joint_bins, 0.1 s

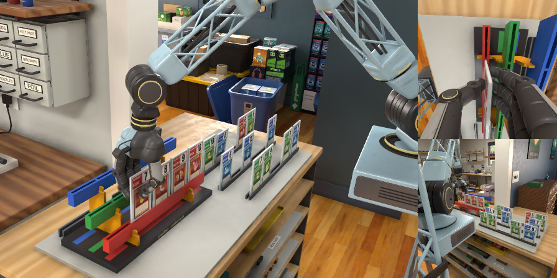R joints -31 41 10 92 -13 46 53, 653 445 173, 7 -1 -100, 99 -10 8, 0, tips 0 -13 175, 30 9 178, 0 9 178, -30 10 178. Torso joints 583. Base. Camera 92 1245 743, 39 -83 -40, -89 -45 5

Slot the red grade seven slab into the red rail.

128 129 128 128 128 127 128 0 128 128 128 128 128 128 128 128 128 128 128 128 128 128 128 128
